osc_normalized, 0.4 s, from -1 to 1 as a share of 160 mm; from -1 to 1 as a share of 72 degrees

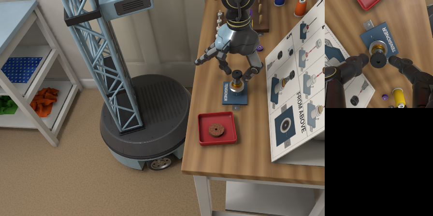R 339 -565 101, 0 0 -100, -61 79 0, 38, tips 0 -32 176, 30 125 157, 0 29 178, -30 125 157. Camera 74 -1185 767, 1 65 -76, 96 -22 -17

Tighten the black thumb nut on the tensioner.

[-0.001, 0.000, -0.002, 0.000, 0.001, 0.040, 0.51, 0.000, 0.000, 0.000, 0.000, 0.000, 0.000, 0.000, 0.000, 0.000, 0.000, 0.000, 0.000]
